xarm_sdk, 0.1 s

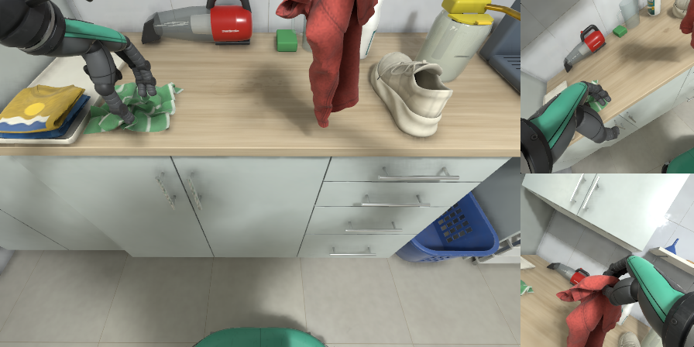R 519 -98 1220, 60 34 -73, 72 17 67, 0, tips 16 46 121, 24 58 125, 5 58 125, -10 43 56, -22 41 51. L 458 194 1051, -5 -14 -99, -99 10 3, 54, tips 15 -12 124, 24 -82 125, 7 -81 125, -10 -40 66, -22 -39 59. Base. Head 0 46. Camera 131 0 1293, 61 0 -80, 0 -100 0
right.set_servo_cartesian([519.0, -98.4, 1219.7, 137.4, -8.4, 110.5])
right.set_gripper_position(0)
right.move_thumb(15.9, 45.7, 121.1)
right.move_index(24.0, 58.0, 124.5)
right.move_middle(5.4, 58.2, 124.9)
right.move_ring(-9.8, 42.8, 55.7)
right.move_little(-21.8, 41.4, 50.9)
left.set_servo_cartesian([457.6, 194.4, 1051.1, 178.0, -8.3, -95.2])
left.set_gripper_position(479)
left.move_thumb(14.6, -12.4, 124.1)
left.move_index(24.0, -81.6, 125.3)
left.move_middle(6.6, -81.4, 125.1)
left.move_ring(-9.6, -39.9, 66.0)
left.move_little(-21.6, -39.0, 59.1)
base.move(0.0, 0.0, 0.0)
head.move(0.1, 45.9)

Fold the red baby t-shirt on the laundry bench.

right.move_thumb(17.8, 60.0, 114.0)
right.move_index(21.8, 47.7, 120.5)
right.move_middle(5.2, 48.0, 119.5)
right.move_ring(-9.9, 42.3, 56.0)
right.move_little(-21.5, 41.4, 50.9)
left.set_servo_cartesian([457.5, 194.5, 1051.2, 178.0, -8.3, -95.2])
left.move_thumb(14.6, -12.3, 124.1)
left.move_index(23.9, -81.8, 125.3)
left.move_middle(6.6, -81.6, 125.1)
left.move_ring(-9.6, -39.8, 66.0)
left.move_little(-21.4, -39.1, 59.1)
